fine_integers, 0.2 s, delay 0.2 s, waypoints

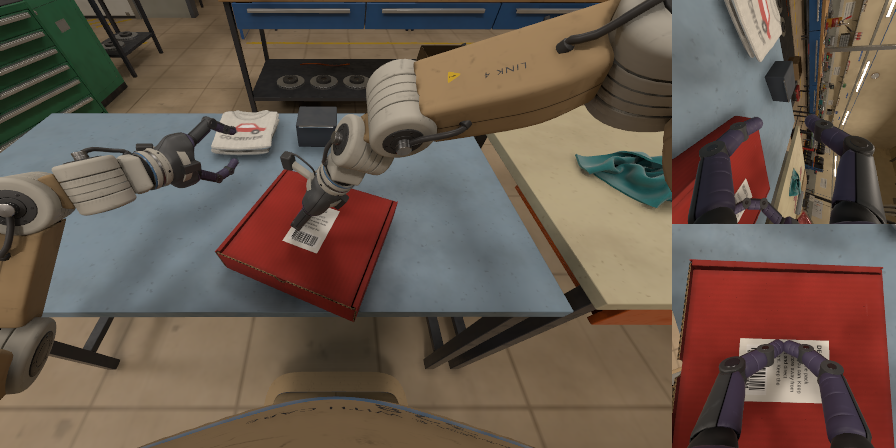R 436 74 79, 20 46 -87, 92 -40 0, 0, tips 0 -7 145, 0 6 146. L 552 218 165, 83 -44 -34, 31 -14 94, 49, tips 0 33 146, 0 -33 146. Base. Head 0 52. Camera 104 2 485, 61 0 -79, 0 -100 0
43596,7362,7940,-23329,-15255,-6257,0,0,-724,14521,0,588,14585,55151,21792,16485,16894,10400,7018,4941,0,3297,14622,0,-3303,14639,0,0,0,-10,9072

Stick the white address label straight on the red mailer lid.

43603,7294,7996,-23381,-15247,-6236,67,0,278,14112,0,-909,13876,55159,21744,16436,16897,10406,7009,4966,0,3330,14581,0,-3313,14632,-37,0,0,-13,9066
